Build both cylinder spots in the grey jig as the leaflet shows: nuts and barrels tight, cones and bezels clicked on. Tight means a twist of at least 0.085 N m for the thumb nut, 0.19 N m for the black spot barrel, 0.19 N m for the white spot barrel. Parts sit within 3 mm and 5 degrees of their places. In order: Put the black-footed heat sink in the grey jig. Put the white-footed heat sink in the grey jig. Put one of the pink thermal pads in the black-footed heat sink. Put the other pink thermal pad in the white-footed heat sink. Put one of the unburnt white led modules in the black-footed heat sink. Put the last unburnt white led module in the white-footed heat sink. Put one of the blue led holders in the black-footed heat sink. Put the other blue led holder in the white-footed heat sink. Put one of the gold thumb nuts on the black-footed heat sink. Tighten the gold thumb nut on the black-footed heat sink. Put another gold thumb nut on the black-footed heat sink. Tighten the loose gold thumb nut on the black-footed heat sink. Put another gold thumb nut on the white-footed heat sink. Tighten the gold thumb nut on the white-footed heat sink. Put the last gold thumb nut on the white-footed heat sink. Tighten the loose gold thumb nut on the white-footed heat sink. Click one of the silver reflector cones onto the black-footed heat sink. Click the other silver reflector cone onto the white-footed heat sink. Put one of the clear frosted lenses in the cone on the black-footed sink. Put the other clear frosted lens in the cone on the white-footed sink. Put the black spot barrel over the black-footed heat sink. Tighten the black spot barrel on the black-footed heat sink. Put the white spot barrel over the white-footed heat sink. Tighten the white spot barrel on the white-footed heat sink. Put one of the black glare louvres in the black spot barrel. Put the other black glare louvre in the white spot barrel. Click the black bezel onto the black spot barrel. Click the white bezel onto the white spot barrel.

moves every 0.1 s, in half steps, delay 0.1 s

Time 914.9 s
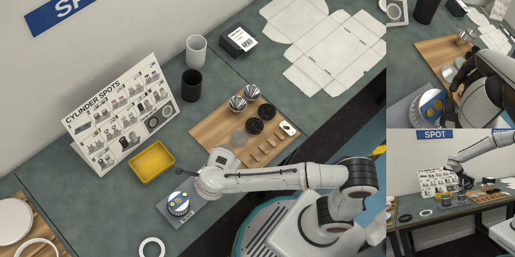C563 R536870389499600499540501592007t524547654i526587656m509562595r486558583l469557576e628779352

Rm500499507r500500503
Rr500500503l500500502
Rm500500503r500500503
Rr500500503l501500502
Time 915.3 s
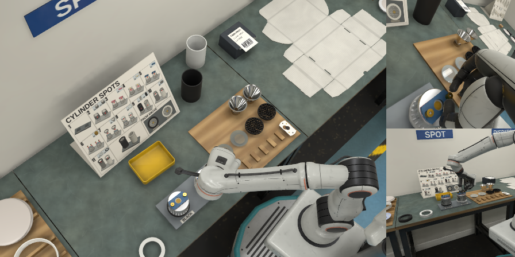C563 R536870389499600499540501592007t524546654i525588656m509562604r486558589l469556580e628779352

Rr500500503l501500502
R501496503501488498500r500500503l501500502
R501492503499472497500r500499502l500500502
R501492503498450499500l500499501
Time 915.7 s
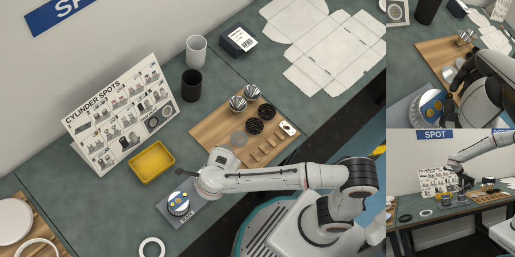C563 R536870390500600500536500593007t524546654i525588656m509562605r486558593l470556583e629779352

R503494504500426500500
R503496504499412502500
R503496504498410504500
R504496502500418504500
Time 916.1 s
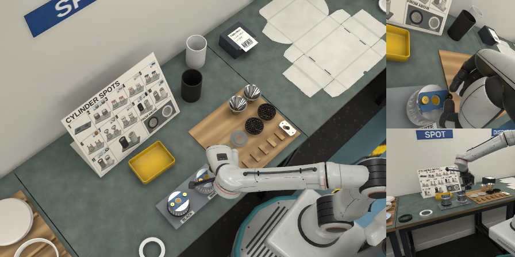C563 R536869390502600499485501599007t524546654i525588656m509562605r486557594l469555584e644778351

R502496501500430504500
R499496502500438504500
R501498503500446504500
R501498503498452504500
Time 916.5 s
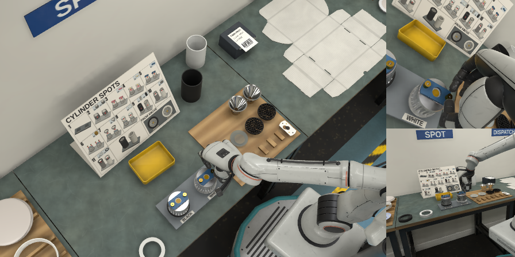C563 R536869391502600499434502575007t524546654i525588656m509562605r486557594l469555584e658779348

R501498503498456504500
R501498503498460504500
R499498502499460502500
R499498502499460502500
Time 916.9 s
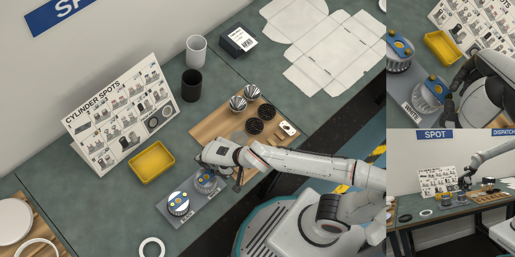C563 R536869391501600500412501548007t524546654i525588656m509562605r486557594l469555584e660780345

R499498502499460502500
R500498500497458501500
R500498500497458501500
R499498502497456501500
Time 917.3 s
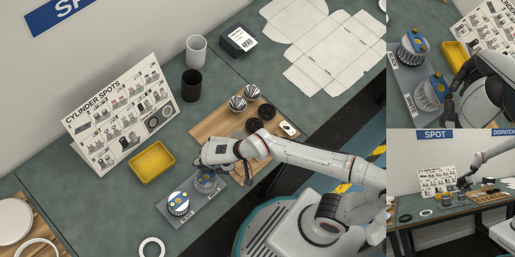C563 R535869391501600500402501518007t524546654i525588656m509562605r486557594l469555584e657779344

R497498501497452501500
R498500499497450501500
R498500499497444501500
R498500499496434498500
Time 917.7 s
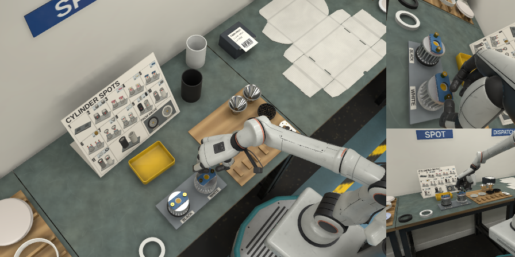C563 R535869391500600501402500482007t524546654i525588656m509562605r486557594l469555584e649778347

R498500499496428498500
R498500499496420498500
R498498499496412498500
R498500499497410496500
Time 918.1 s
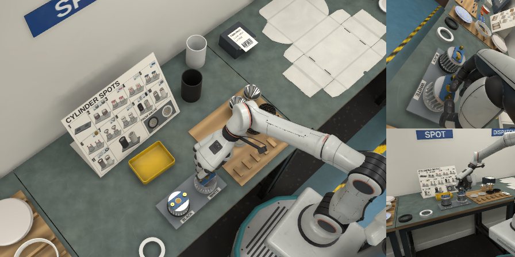C563 R534869390499600501426500433007t524546654i525588656m509562605r486557594l469555584e636778356

R499502497497414496500
R501506498496436498500
R501508498496464498500
R503504499499482497500
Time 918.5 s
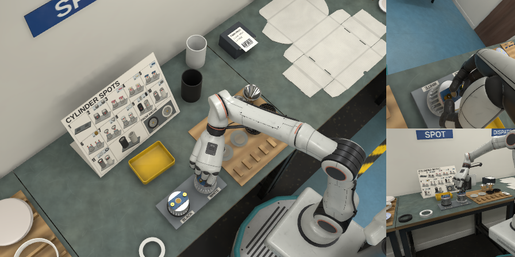C563 R534869390498600500477500403007t524546654i525588656m509562605r486557594l469555584e620782367

hold
hold
Rt500502500i500497500
Rt500505500i500495500
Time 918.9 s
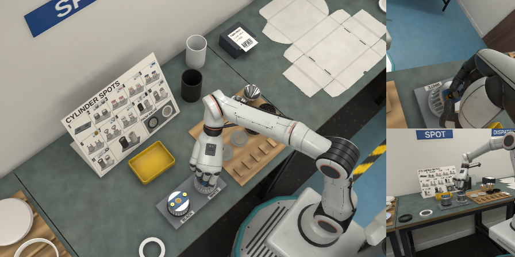C563 R534870390499600500485500401007t524546654i525588657m509562605r486557594l469555584e618783368

Ri500495500
Ri500495500
Rt500497500i500495500
Rt500498500i500499499
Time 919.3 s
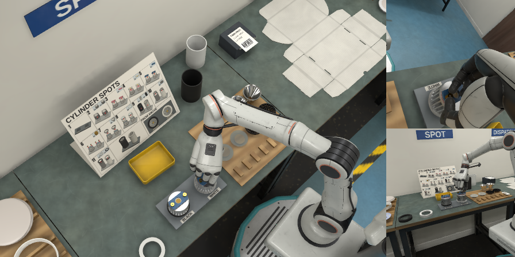C563 R534870390499600500485500401000t524550654i525582657m509562605r486557594l469555584e618783368

Rt501502499i501497498m500500499r500500499
Rt501507498i501495497m500500495r500500496l501501497
Rt501509497i501492496l501501496
Rt501507497m500500495r500500496
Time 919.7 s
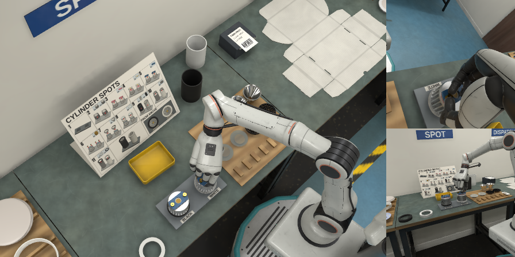C563 R534870390499600500485500401000t524551654i526580656m509562602r486557591l470556582e618783368

Rt501508497i501492496m500500496r500500496l501501496
Ri501493497m500500496r500500496
Rm500500496r500501496l501501497
R502500501500506500500i501492497m500500496r500501496l500501497
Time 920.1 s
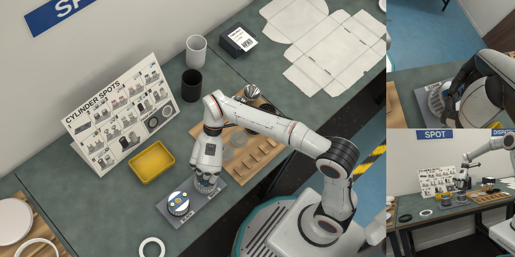C563 R534870390499600500485500401000t524551654i526579656m510562597r486557586l470557578e618783368

R502500501500538500500t501508497m500500496r500501496l500501497
R504500502499570502500m500500496r499501496l500501497
R504500502499586502500
R504500502499590502500m500501497r499502498l500501498
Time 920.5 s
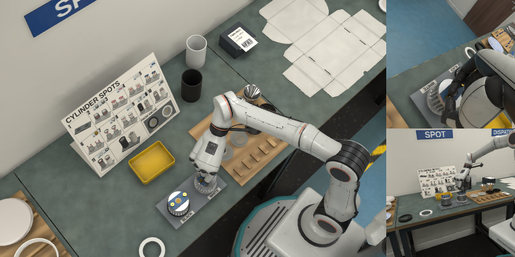C563 R534870390500600499451499413000t523551654i526579656m510562591r486558581l470558574e624781365

R505500503501588503500
R505500503503584504500
R504500500503574504500t503508497m500501500r500502499
R504500500503564504500
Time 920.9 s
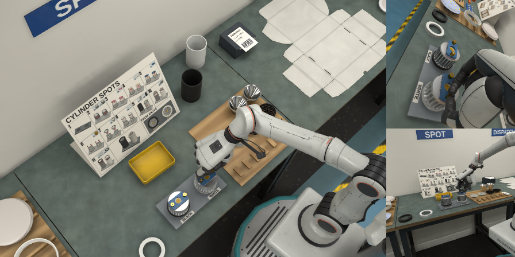C563 R534870391501600498408500460000t523551654i526579656m510563589r486560580l469559572e640778353

R504500500503558504500
R504500500503552504500
R505500498502546501500
R504500497502542501500
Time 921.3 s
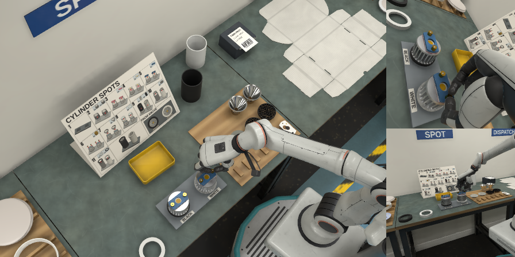C563 R535870391500600498400500502000t524551654i526579656m510564589r486561579l469559572e652779345

R503502499502542501500
R503500499502542501500
R503500499502540501500
R501500498502538501500
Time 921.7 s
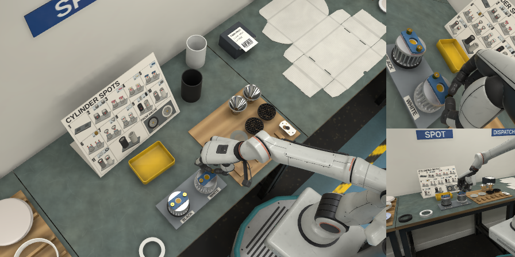C563 R535870391500600498406500533000t524551654i526579656m510564589r486561579l469559572e658780343

R501502498502538501500
R502502496500540500500
R504502497501544498500
R501502498501548498500
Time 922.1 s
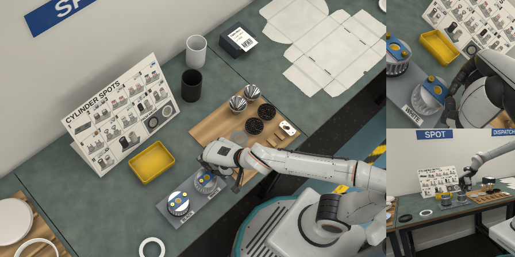C563 R536870391499600498420500560000t524551654i526579656m510564589r486561579l469559572e661780345

R501502498501548498500
R501502498501558498500
R501502498501574498500
R501502498499584497500
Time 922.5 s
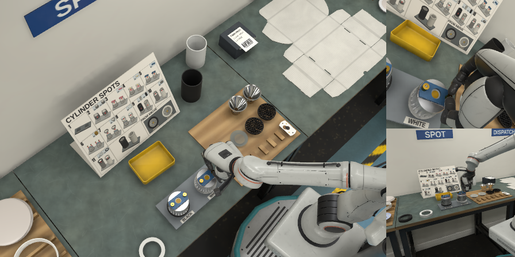C563 R536870391498600499453500588000t524552654i526579656m510564589r486561579l469559572e658779349

R499502497499588497500
R499502497500588496500
R500502496500588496500
R500502496500568496500
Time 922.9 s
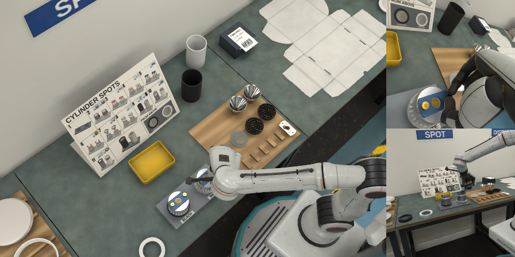C563 R536870390498600500518501598000t524552654i526579657m510564589r486561579l469559572e639778352

R499502497499532497500
R500502500499508497500t501504498i501496498
Rt500499500i500499500
Ri500501500
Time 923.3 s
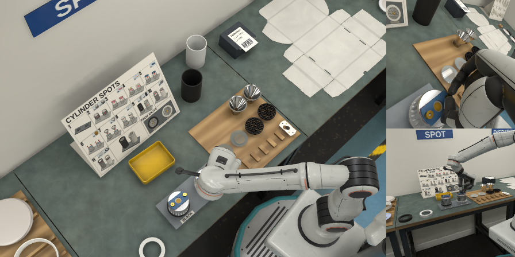C563 R536870390498600500540501592000t524552654i526579657m510564589r486561579l469559572e628779352

Rt500498500i500502500
Rt500497500
Rt500497500i499502500
Rt500496500i499506499m500499506r500498505l500498504
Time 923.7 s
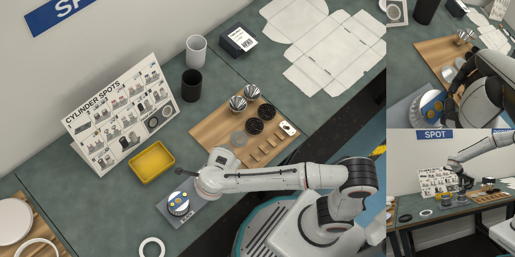C563 R536870390499600500540501592003t524549654i526582657m510564589r486561579l469559572e628779352

Rt500498500i499507499m499499508
Ri500504500m499500508r500496506l501498508
Rt501500501i500500501m500500508r500498507l501498506
Rm500500503r500499506l500500504
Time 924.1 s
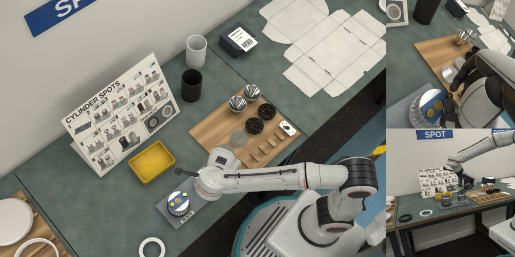C563 R536870389499600500540500592008t524546654i525589656m509563598r486557586l469556579e628779352

Rm500500503r500501505l500500502
Rm500499504r500500503l501500502
Rr500500503l501500502
Rl501500502
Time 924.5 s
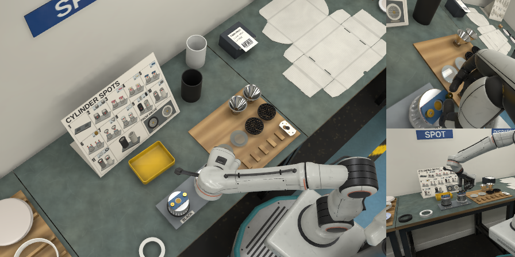C563 R536870389499600500540500592007t525546655i525588657m509562604r486557592l470556583e628779352

R502498501498492499500l500499502
R501494503499476497500
R503492504501454498500
R503492504500430500500
